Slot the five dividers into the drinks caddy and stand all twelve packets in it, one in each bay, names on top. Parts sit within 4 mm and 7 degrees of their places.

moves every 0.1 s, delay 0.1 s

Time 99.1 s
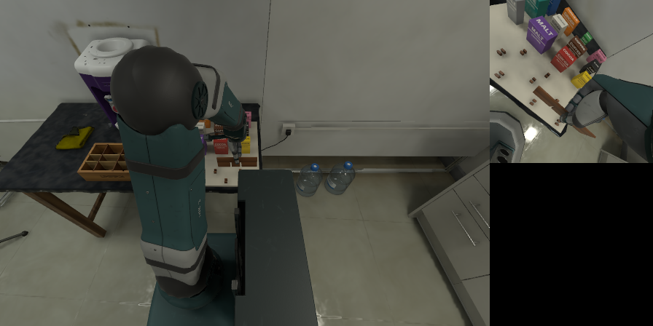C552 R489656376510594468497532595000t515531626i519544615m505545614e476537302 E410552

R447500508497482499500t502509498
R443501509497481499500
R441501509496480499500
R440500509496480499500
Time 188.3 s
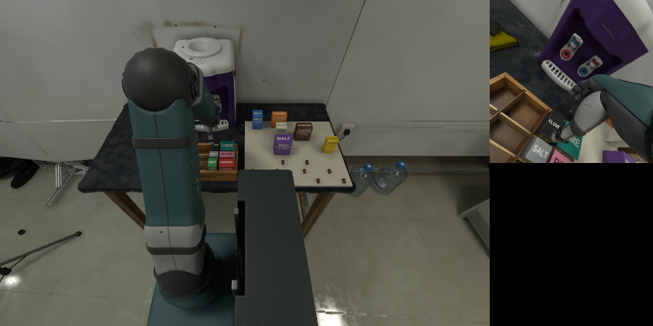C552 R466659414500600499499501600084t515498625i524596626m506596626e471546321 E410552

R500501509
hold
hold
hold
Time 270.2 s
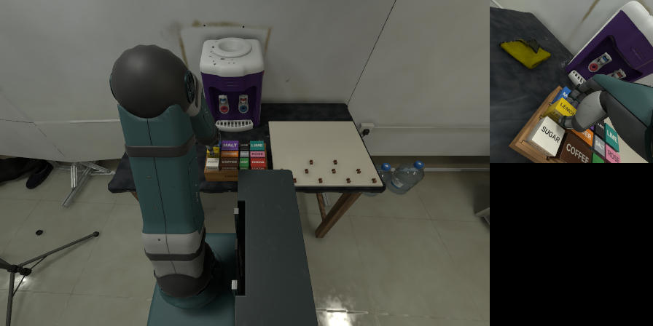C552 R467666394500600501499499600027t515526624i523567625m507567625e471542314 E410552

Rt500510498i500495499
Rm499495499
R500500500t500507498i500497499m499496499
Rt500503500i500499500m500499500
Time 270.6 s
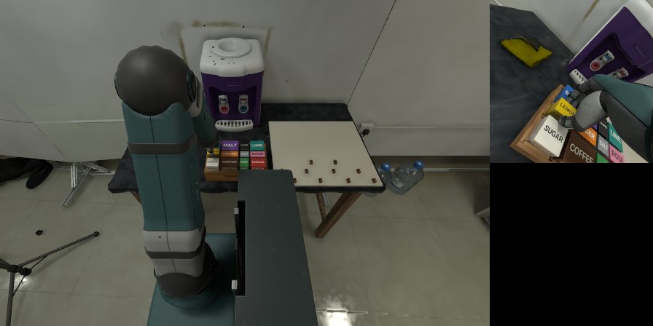C552 R467667394500600502499498600027t515525624i524567625m506567625e471542314 E410552

Rt500499500i499501500m501501500
Rt500497500i499503500m501503500
Rt500495500i500505500m500505500
Rt500483500i500516500m500517500
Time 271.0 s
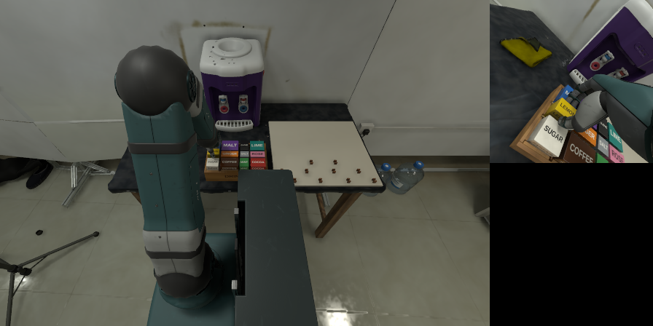C552 R467667394500600502499498600031t515524625i523569626m507569625e471542314 E410552

Rt500483499m500514500
Rt500484499i500510500
Rt500495499
Rt500501500m499501500
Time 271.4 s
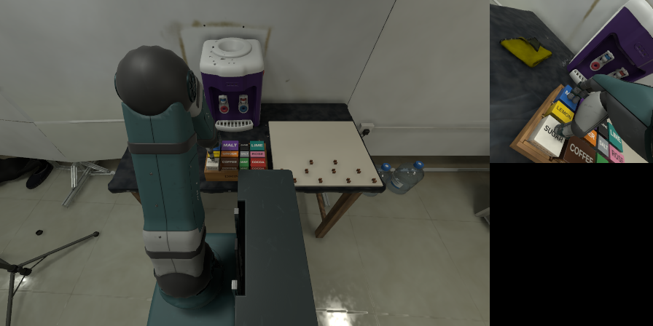C552 R467667394500600502499498600064t515505624i523584626m507584625e471542314 E410552

Rt500504501
hold
R500498500t500502500
R500488500
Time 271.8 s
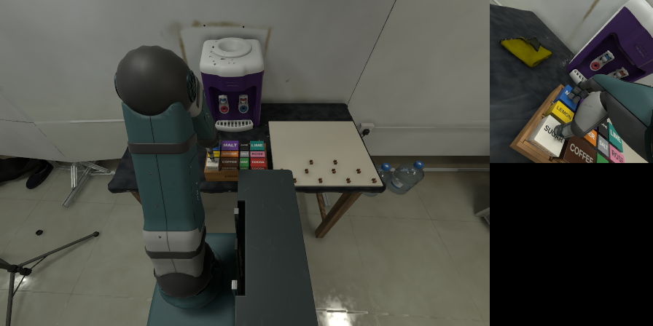C552 R467667394500600502499498600062t515508625i523584626m506584625e471542314 E410552

R501476499
R510468496500502500500
R520466493500505500500
R531471490500508500500
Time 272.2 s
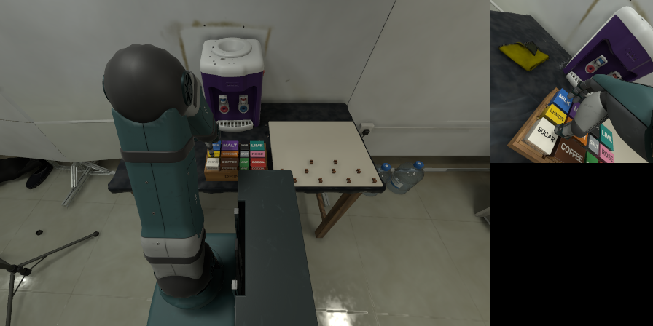C552 R470656393501600502502498600061t515509624i523584626m506584625e472537303 E410552

R537476487499509500500
R541478486499510500500
R541479486500510499500
R536483487500509499500
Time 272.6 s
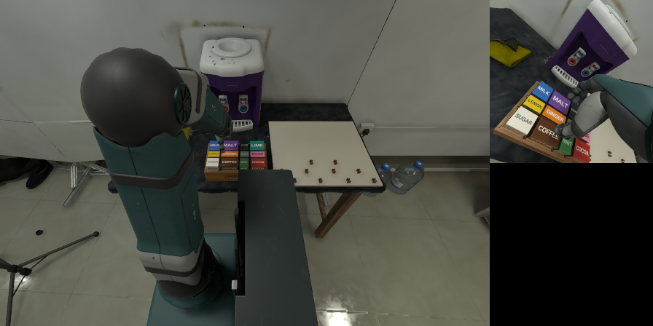C552 R485646387500600502515498599061t515509624i523584626m506584625e474534292 E410552

R529487490500507499500
R518492494
hold
hold
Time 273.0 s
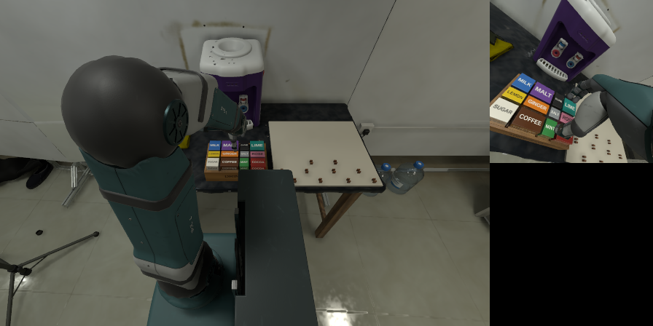C552 R494641384501600502523498597061t515509624i523584626m506584625e474533288 E410552

hold
hold
R501500500
hold
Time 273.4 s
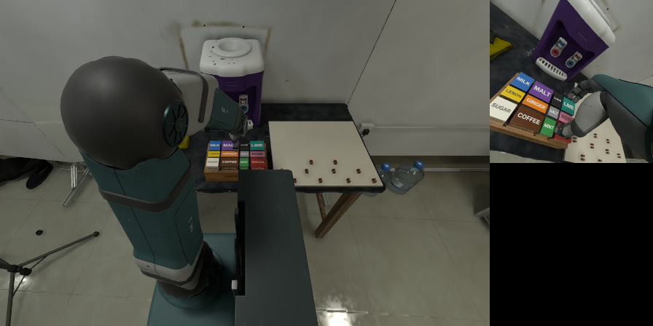C552 R495641384501600502523498597061t515509624i523584626m506584625e474533288 E410552

R501500500
hold
hold
hold
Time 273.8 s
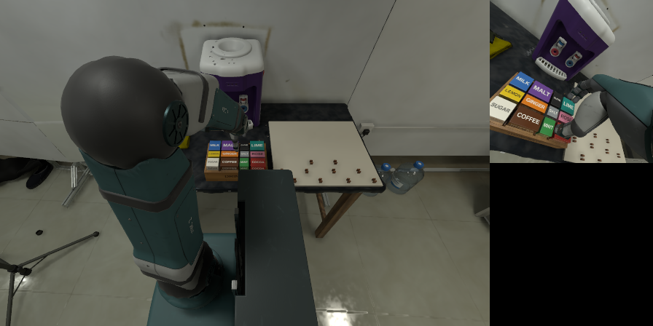C552 R495641384501600502523498597061t515509624i523584626m506584625e475533288 E410552

done
